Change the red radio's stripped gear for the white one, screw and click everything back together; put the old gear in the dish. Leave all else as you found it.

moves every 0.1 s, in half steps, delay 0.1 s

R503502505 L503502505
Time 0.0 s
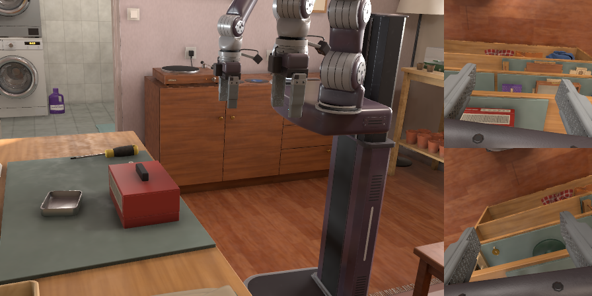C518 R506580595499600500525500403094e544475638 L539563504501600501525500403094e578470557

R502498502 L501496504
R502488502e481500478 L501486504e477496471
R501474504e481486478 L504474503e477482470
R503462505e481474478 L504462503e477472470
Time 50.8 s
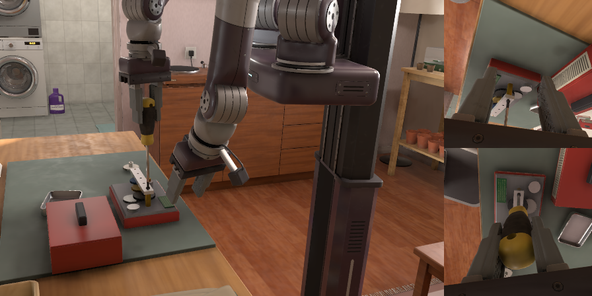C518 R462565483502600500424501436032e494470532 L486595455471588537421500439049e514477449

R502502502500414500500
R501502504500392500500
R501502504500380500500
R501502504500378500500
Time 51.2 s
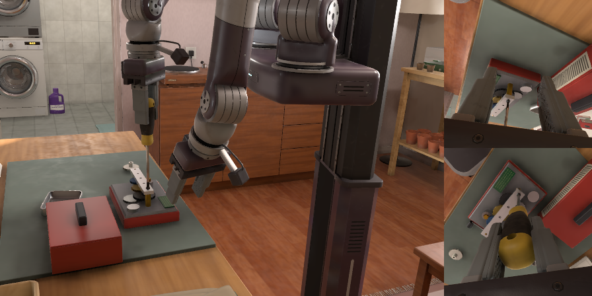C518 R462565483502600500480501402032e494471531 L486595455471588537421500439049e514477449

R501502504500376500500
R501502504500376500500
R501502504500378500500
R501502504500378500500
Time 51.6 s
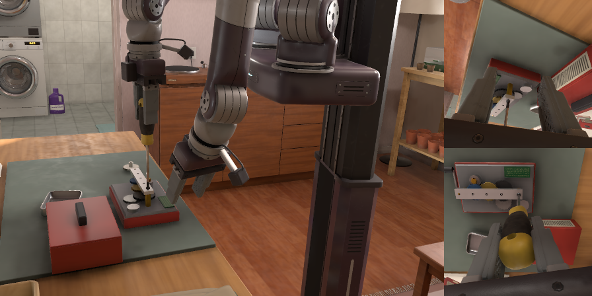C518 R462565483501600501564500423032e495471531 L486595455471588537421500439049e514477449

R502502502500378500500
R502502502500376500500
R501502504500376502500
R501502504500376502500
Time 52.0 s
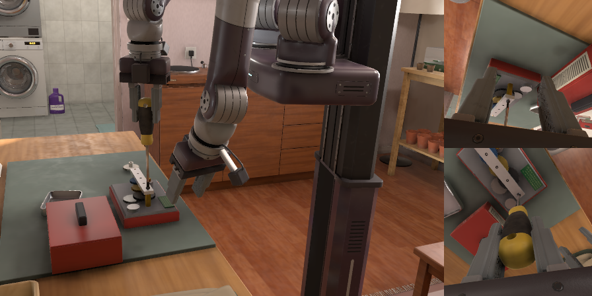C518 R462565483500600501600500502032e495471531 L486595455471588537421500439049e514477449

R502502502500378500500
R502502502500378500500
R501502504500376500500
R501502504498376500500
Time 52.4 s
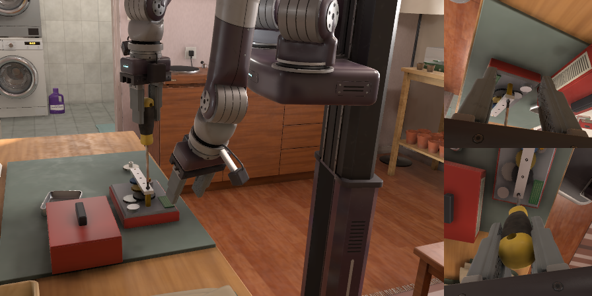C518 R462565482499600500561500579032e495470531 L486595455471588537421500439049e514477449

R501502504498376500500
R502502502500378500500
R502502502500376500500
R504502503498386500500
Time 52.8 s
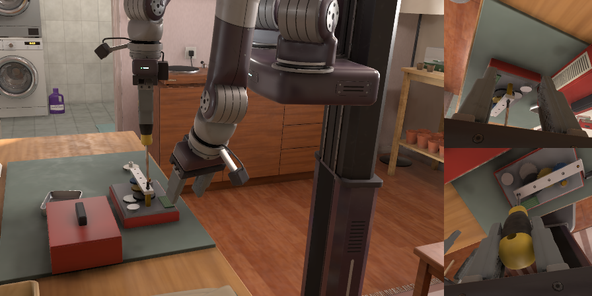C518 R462565482500600499476501597032e495470532 L486595455471588537421500439049e514477449

R503502505498426502500
Re497494493
R502502502500494500500
hold
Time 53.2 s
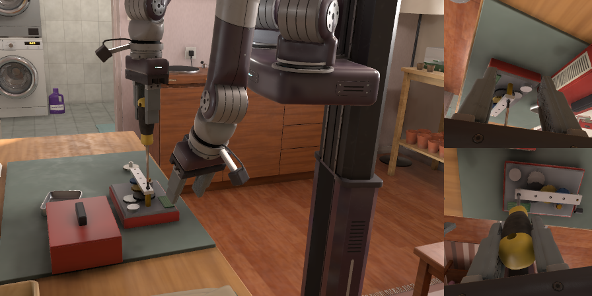C518 R462565483500600498437501578032e495469532 L486595455471588537421500439049e514477449

hold
R501494504
R501488504500508500500
R502488502500548500500
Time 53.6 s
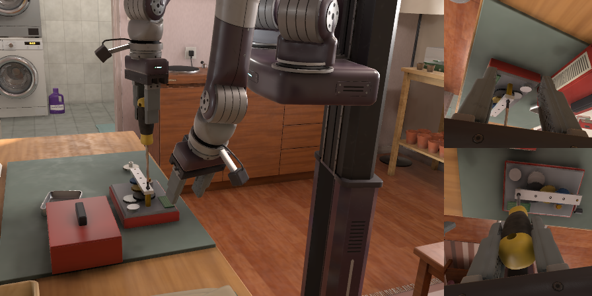C518 R462565483500600499438501578032e495469532 L486596454471588538421500439049e514477449

R502494502500594502500
R502498502502616502500
R502496502502620500500
R502498502502620500500
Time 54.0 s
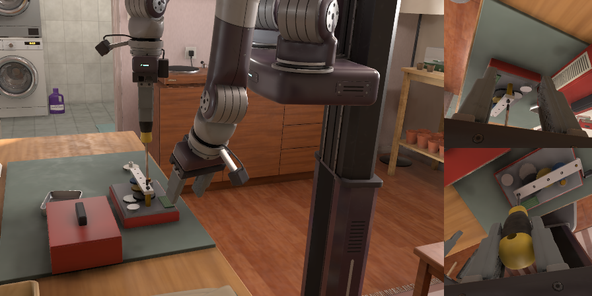C518 R462564482499600499500501600032e495468532 L486595455471588537421500439049e514477449

R501498504500620500500
R503498505500620502500
R504496503502620502500
R504498503502620500500
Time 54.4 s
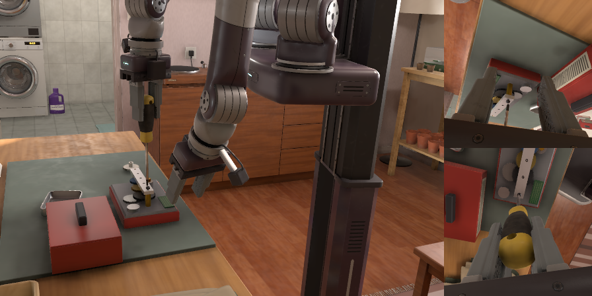C518 R462564483498600501584501554032e496469531 L486595455471588537421500439049e514477449

R502498502500620500500
R502498502500622500500
R501498504500620500500
R501498504502620500500
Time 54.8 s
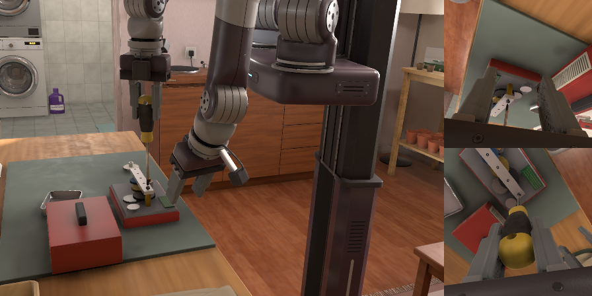C518 R462564483500600502598501480032e495469531 L486595454471588537421500439049e514477449

R504498503502620502500
R504498501500622502500
R504498503500620502500
R502496502500622500500
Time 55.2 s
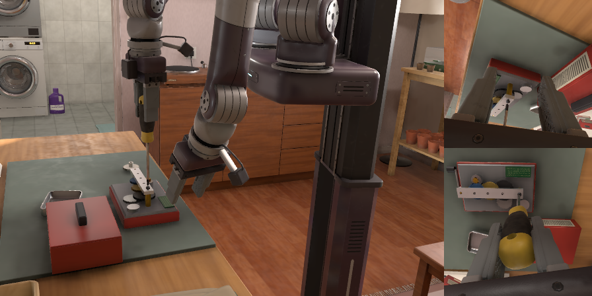C518 R462564483501600502546501411032e495470531 L486595454471588538421500439049e514477449

R502496502500622500500
R502498502500622500500
R502498502500620502500
R502498500502620502500
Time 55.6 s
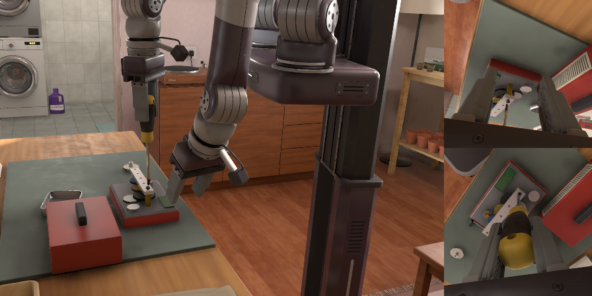C518 R462564483502600501460501408032e494470531 L486595455471588537421500439049e514477449

R504498501502608502500
R504504503500552500500
R501510504498490500500
R501508504500452500500
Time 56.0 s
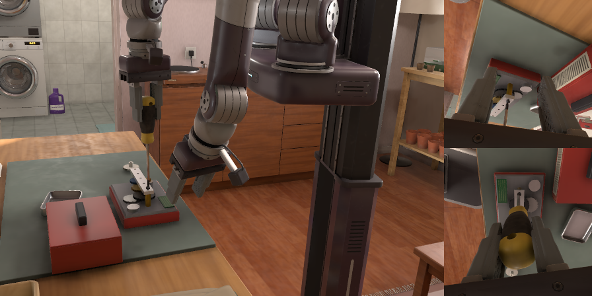C518 R462565483502600500418501443032e495470531 L486595454471588538421500439049e514477449

R504502503500436500500
R504502503500414500500
R501502504500390500500
R501502504500380498500
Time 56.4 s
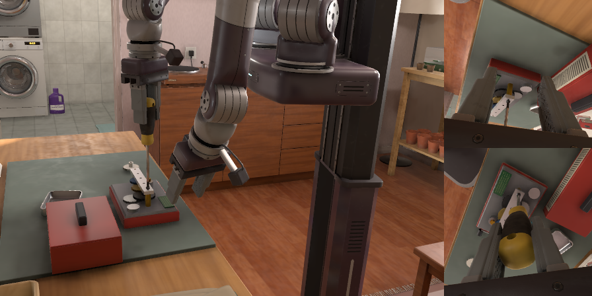C518 R462565483501600500469501405032e494470531 L486595455471588537421500439049e514477449

R501502504500378498500
R501502504500376500500
R503502505500376500500
R501502504500376500500
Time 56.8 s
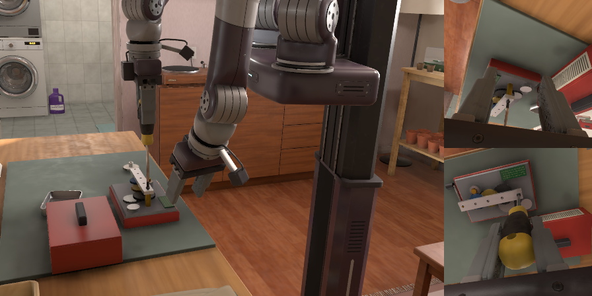C518 R462565483501600501546500411032e494470531 L486595455471588537421500439049e514477449

R501502504500378500500
R501502504500378500500
R502502502500378500500
R502502502500376500500
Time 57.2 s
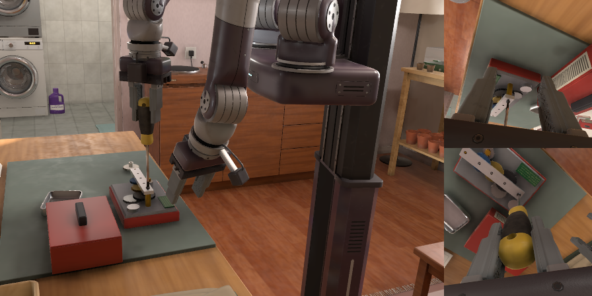C518 R462565483500600501598500480032e495470531 L486595455471588537421500439049e514477449

R502502502500376502500
R501502504500378502500
R502502502500378500500
R502502502500378500500
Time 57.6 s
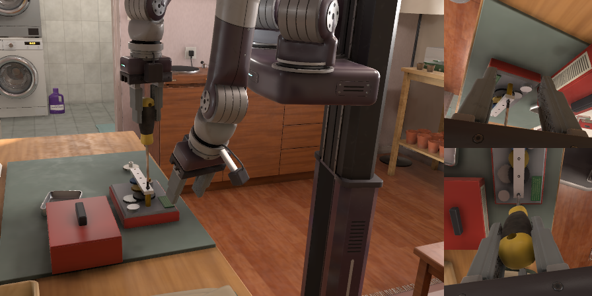C518 R462565483499600500577501564032e495470531 L486595455471588537421500439049e514477449

R501502504500376500500
R501502504498376500500
R501502504498378500500
R504502503498376500500
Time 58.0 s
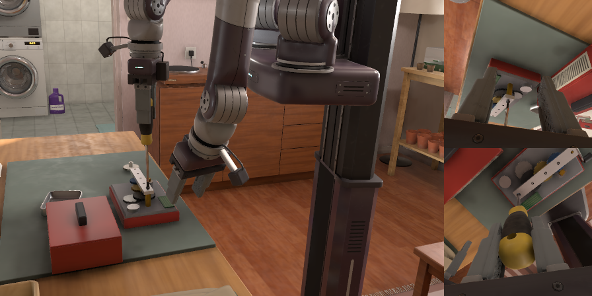C518 R462565483500600499487501599032e495469532 L486595455471588537421500439049e514477449

R504502503500384500500
R504502503500426500500
R501502504500472500500
R501502504
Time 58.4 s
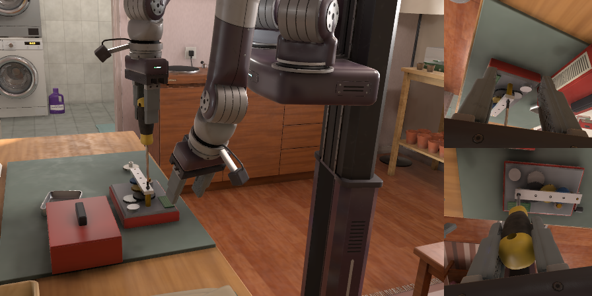C518 R462565482500600499438501578032e495470531 L486595454471588538421500439049e514477449

hold
hold
R502494502
R502488502500508502500
R501488504500550502500
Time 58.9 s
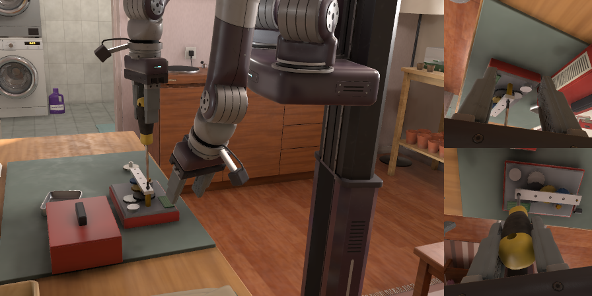C518 R462565482500600499437501578032e495470532 L486596454471588538421500439049e514477449

R503494505500594500500
R504498503500616500500
R502498502502618500500
R502498502502620500500
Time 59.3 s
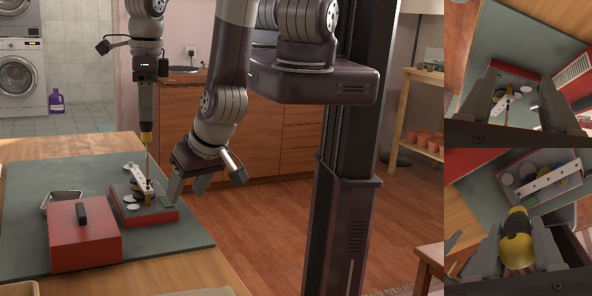C518 R462564483499600499500501600032e495468532 L486595455471588537421500439049e514477449

R502498502502620502500
R502498502502620502500
R503498505500620500500
R503498505500622500500
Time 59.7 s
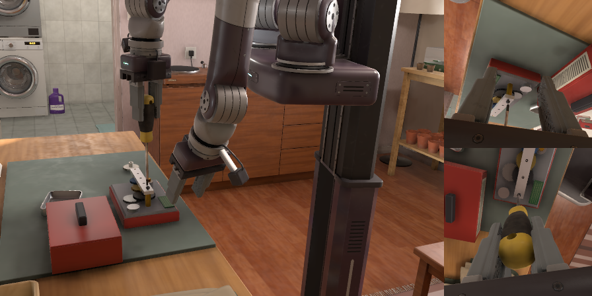C518 R462564482498600501577501563032e496469531 L486595454471588537421500439049e514477449

R501498504502620500500
R502498502502620500500
R502496502500620502500
R502496502500620502500
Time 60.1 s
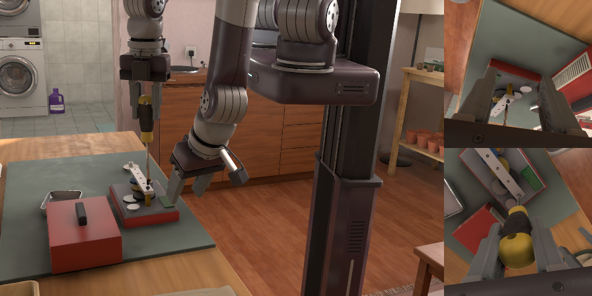C518 R462564483500600502595501469032e495470531 L486595454471588538421500439049e514477449

R504498503500620500500
R504498503500620500500
R502498502502620502500
R502498502502622502500
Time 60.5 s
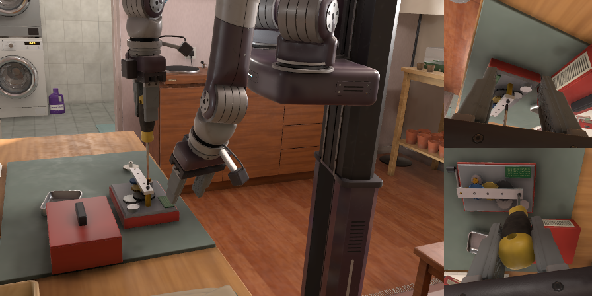C518 R462564483501600502546501411032e495470531 L486595455471588537421500439049e514477449

R504498501500620500500
R504496501500622500500
R502496502500620502500
R502498502500620502500
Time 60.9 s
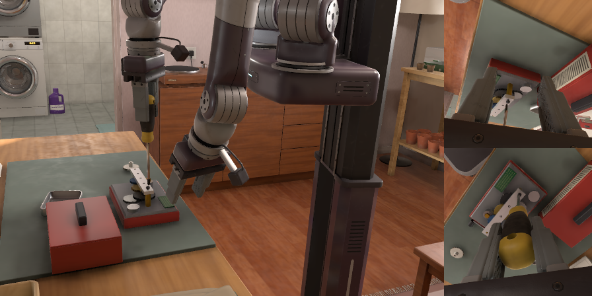C518 R462564483502600501460502408032e495470531 L486595455471588537421500439049e514477449

R502500502500608502500
R502504502500552500500
R502510502500490500500
R504508503500452500500
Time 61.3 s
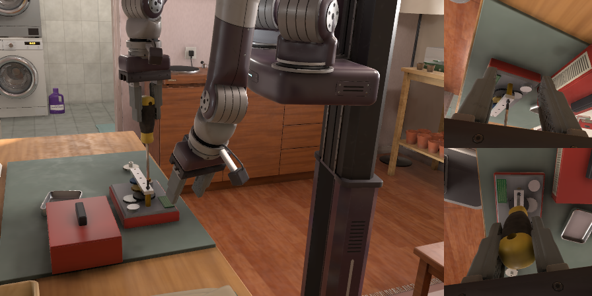C518 R462565483502600500418501443032e495470532 L486595455471588537421500439049e514477449

R504502503500436500500
R503502505500414500500
R501502504500392500500
R501502504500380498500
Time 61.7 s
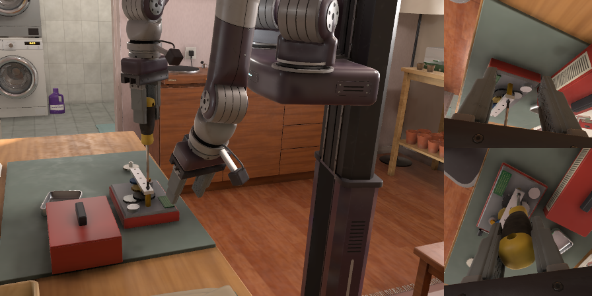C518 R462565483501600500459501409032e495470531 L486595455471588537421500439049e514477449

R501502504500376498500
R501502504500378500500
R503502505500378500500
R503502505500378500500
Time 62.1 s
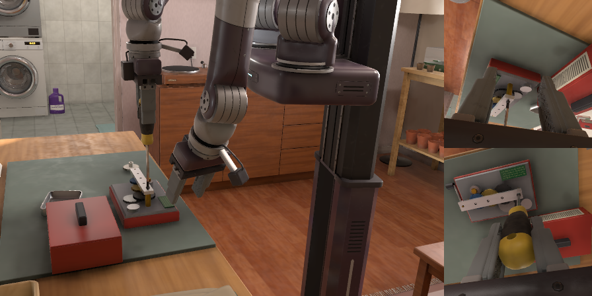C518 R462565483501600501545501411032e495471531 L486595455471588537421500439049e514477449

R501502504500376500500
R501502504500376500500
R501502504500376500500
R501502504500378500500
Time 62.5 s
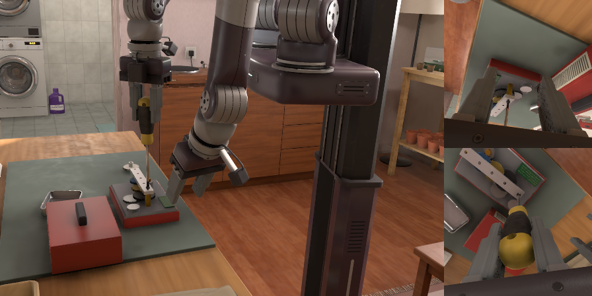C518 R462565483500600501600500491032e495470531 L486595455471588537421500439049e514477449

R501502504500378500500
R502502502500378500500
R502502502500376500500
R502502502500376500500
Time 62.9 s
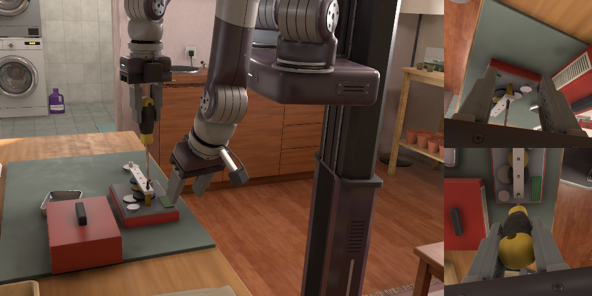C518 R462565482499600501577500564032e495470531 L486595455471588537421500439049e514477449

R501502504498378500500
R501502504498376500500
R502502502498378500500
R504502503500378500500
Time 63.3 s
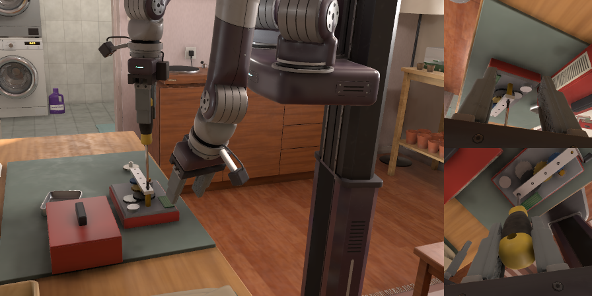C518 R462565483499600499498501600032e495470532 L486595455471588537421500439049e514477449

R504502503498384500500
R502502502498426500500
hold
hold
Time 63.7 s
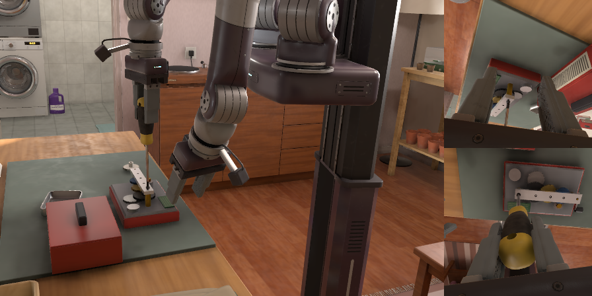C518 R462565482500600499438501578032e495470532 L486595455471588537421500439049e514477449

hold
R504490503
R501476504 L499498504
R500460514500502500500 L493500517496502497500
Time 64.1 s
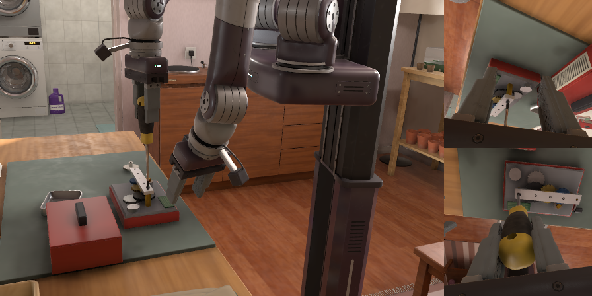C518 R462564482500600498437501578032e495469532 L486596454471588538421500439049e514477449

R495452530500506500500e502460521 L484502534491506494497e484500542
R487466565500516500500e498454534 L470504556485508493500e476498569
R478486600500526500500e491456549 L458506574479510490500e462496579
R472496621502530500500e488460559 L450508587476514488496e475496548
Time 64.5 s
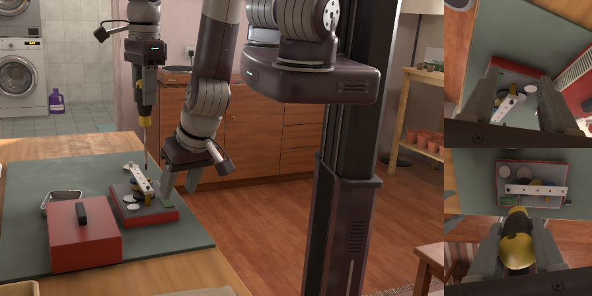C518 R459557492500600498444502583032e495461537 L480597462477592531418499443046e510476457

R469496627502532500500e492480533 L446508590476516488493e434492586
R471498627502534500500 L445508592474514487500
R472498625500534500500 L448508588476514488500
R477498610502530500500 L456504576481512491500
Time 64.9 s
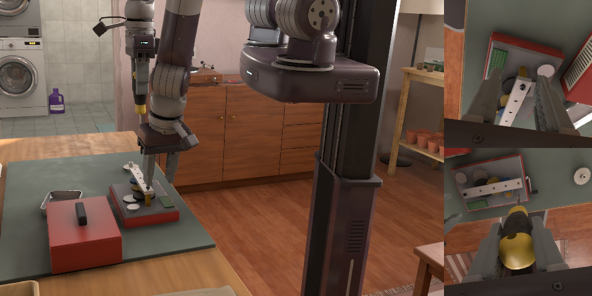C518 R452557518499600498465502594032e493453551 L469599481490598515412498453039e496475475

R482498588502522500500 L468502557485510491500
R484496576502520500500 L472502546487508492497
R485496573502520500500 L477502539491506494500
R485498573502520500500 L485502530492504497500
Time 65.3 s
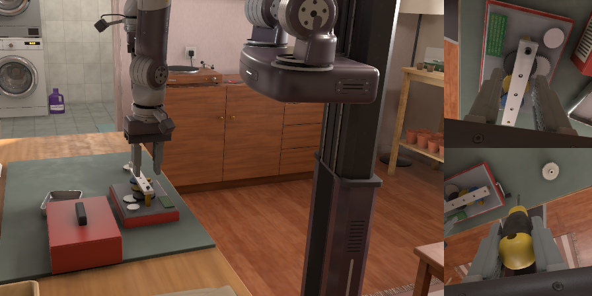C518 R447556536499600498482502598032e491450561 L461600492498600504409500459036e478473489

R484498570502518500500 L488500522494504497500
R483498572502518500500 L489500518496504499500e490504521
R478498590502524500500e484496542 L492498511496502499500e502504514
R474498611502530500500e479494551 L495496503e503502507
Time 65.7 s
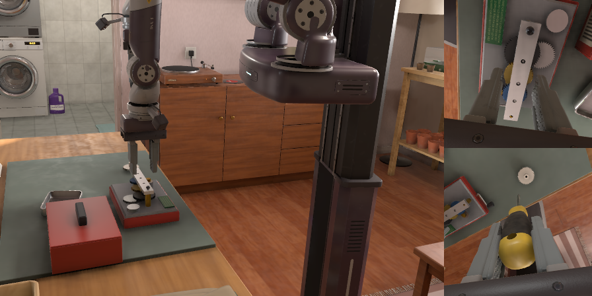C518 R443556552499600499496501600032e490449569 L459601497500600501407500462036e472473495

R470498625502534500500
R467498630502536500500
R469498629502534500500
R469498627502534500500
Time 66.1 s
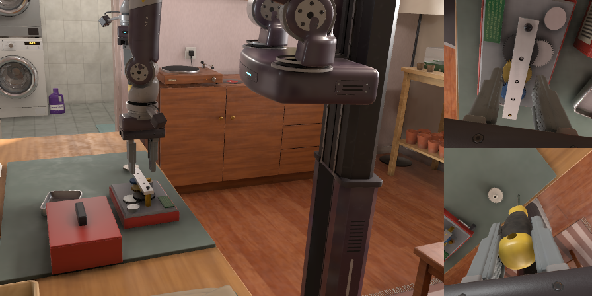C518 R436556578499600499521502598032e486448581 L458601497500600500408500462036e472473496

R471498617502532500500
R473496605502528500500
R479498586502522500500
R485498562502516500500
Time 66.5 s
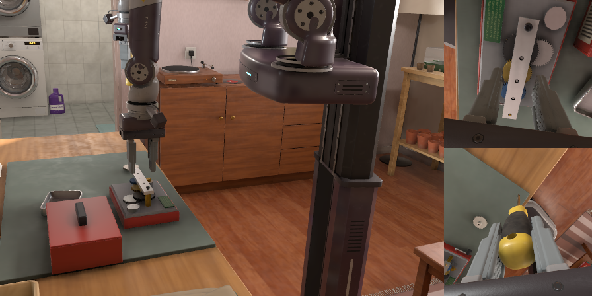C518 R430556602499600499542502591032e482451594 L458601497500600500408500462036e472473496

R492498531502510500500
R498496510
hold
hold
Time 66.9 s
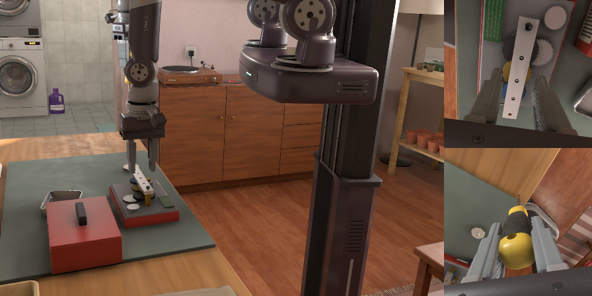C518 R428556608499600499547501588032e480452598 L458601497500600500408500462036e472473496

hold
hold
R503500496
R503500494
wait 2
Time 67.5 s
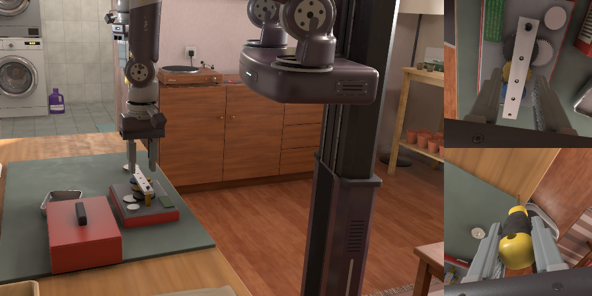C518 R428556608499600499547501588032e480453598 L458601497500600500408500462036e472473496

hold
L502510498
L503520496
L503524494
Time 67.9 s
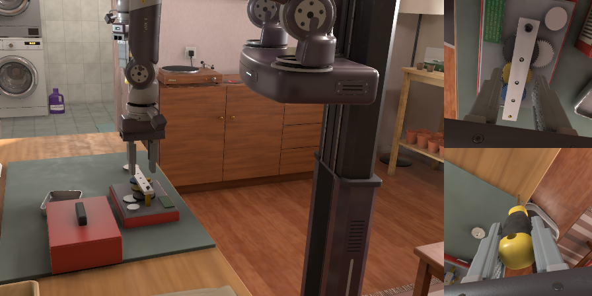C518 R428556608499600499547501588032e480453598 L458602497500600500408500462036e472474496

L503522496500500500500
L502520498
L502516498
L502508498
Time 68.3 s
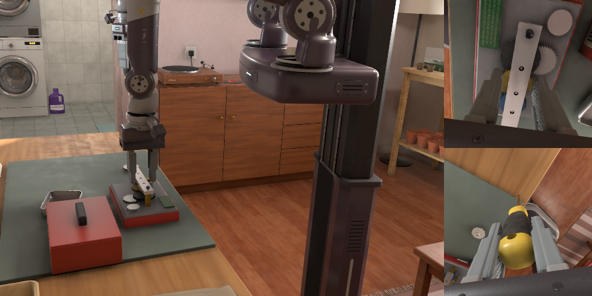C518 R428556608499600499547501588032e480453598 L458607496500600500408500462036e470479496

hold
hold
L502498500500500500495
hold
L502500498500500500495
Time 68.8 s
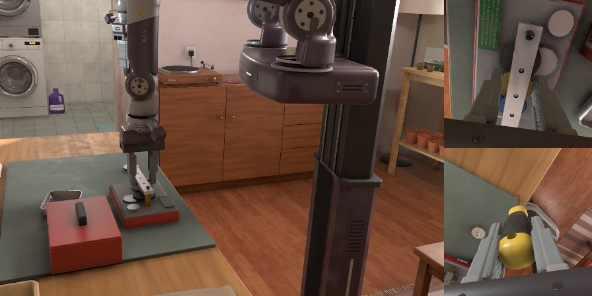C518 R428556608499600499547501588032e480453598 L458608496500600500408500462035e469480496

L502500498500500500495
L502498498500500500495
L502498500500500500495
L502498500500500500495
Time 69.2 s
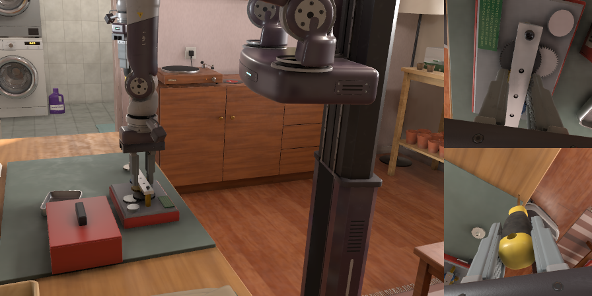C518 R428556608499600499547501588032e480453598 L458608496500600500408500462025e469480496

L502498498500500500495
hold
L502498498500500500495
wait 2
L502492500
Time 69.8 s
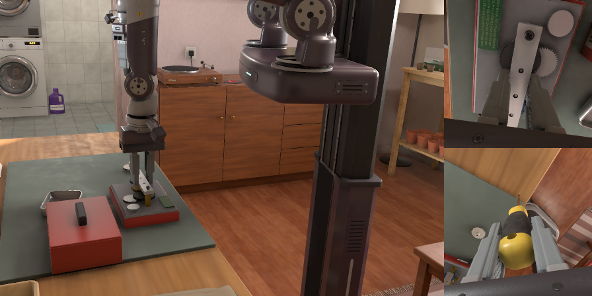C518 R428556608499600499547501588032e480453598 L458608496500600500408500462021e469480496

L502488500
L502484500
L502484498
hold
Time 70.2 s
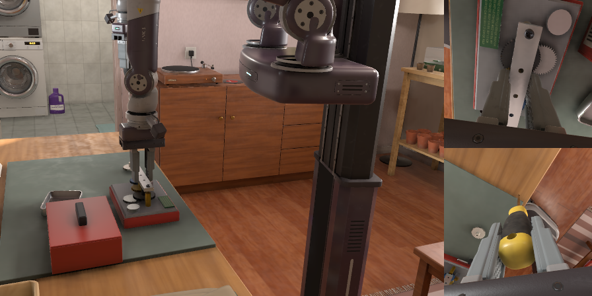C518 R428556608499600499547501588032e480453598 L458606496500600500408500462021e470478496

hold
hold
L502490500
L500482502
L492476511
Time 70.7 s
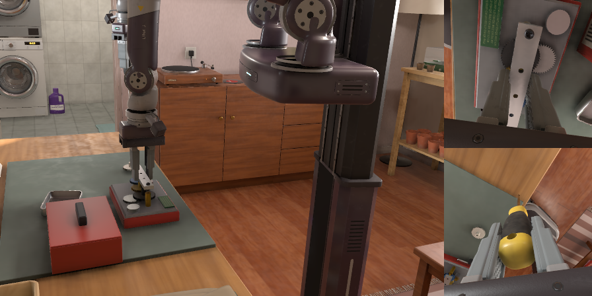C518 R428556608499600499547501588032e480453598 L458604496500600500408500462021e471477496

L479478527
L458486552
L440496575
L429500589
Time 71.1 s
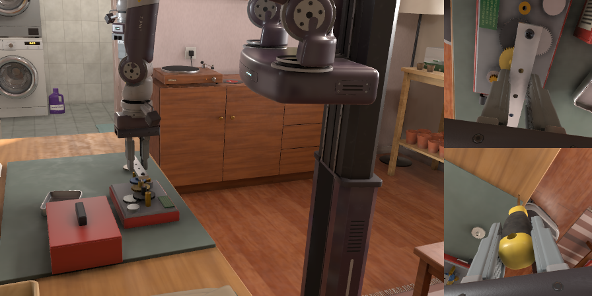C518 R428556608499600500547501588032e480453598 L453601502500600500408500462021e472475500

L427502593
L424502594
L427504591
L438516576
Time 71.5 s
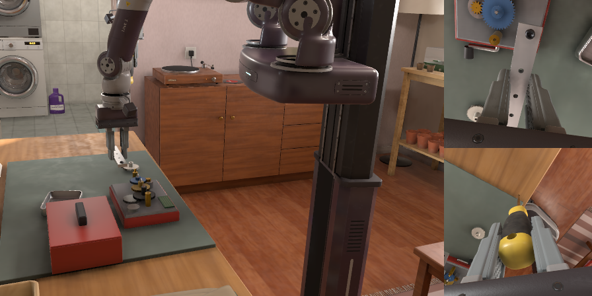C518 R428556608499600500547501588032e480452598 L437602521501600499408501462021e471482513

L451532558
L474554532
L492570511
L500570500
